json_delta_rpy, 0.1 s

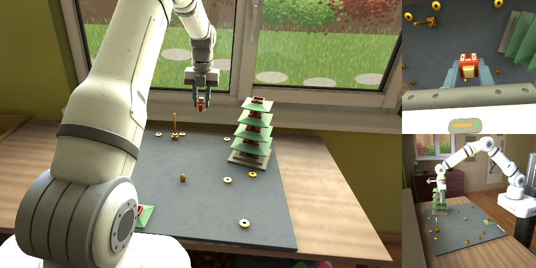R 685 -91 218, 1 0 -100, -4 -100 0, 30. Base. Camera -159 -167 600, 86 7 -51, 10 -99 2

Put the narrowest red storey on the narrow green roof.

{"arm": {"position": {"x": -1.1, "y": -19.9, "z": 11.3}, "rotation": {"roll": -0.1, "pitch": 0.1, "yaw": -1.5}, "grip": 0.22}}
